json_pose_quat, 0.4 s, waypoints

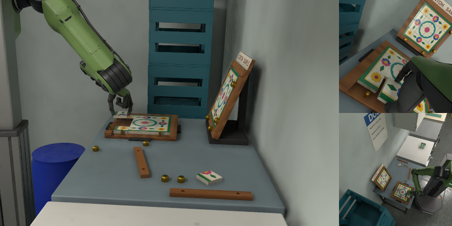R 249 -406 896, -1 -4 -100, -15 -99 4, 30, tips 16 15 125, 16 76 126, 6 45 63, -11 43 56. Base. Camera -1104 -428 1283, 95 -12 -27, -12 -99 3
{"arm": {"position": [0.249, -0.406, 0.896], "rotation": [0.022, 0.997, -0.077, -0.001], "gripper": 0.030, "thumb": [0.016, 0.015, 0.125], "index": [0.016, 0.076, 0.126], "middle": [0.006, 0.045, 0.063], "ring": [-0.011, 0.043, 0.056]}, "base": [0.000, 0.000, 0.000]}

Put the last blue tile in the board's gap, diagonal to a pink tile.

{"arm": {"position": [0.247, -0.405, 0.874], "rotation": [0.007, 0.996, -0.081, -0.022], "gripper": 0.015, "thumb": [0.017, 0.038, 0.121], "index": [0.018, 0.053, 0.120], "middle": [0.006, 0.044, 0.063], "ring": [-0.010, 0.043, 0.056]}, "base": [0.000, 0.000, 0.001]}
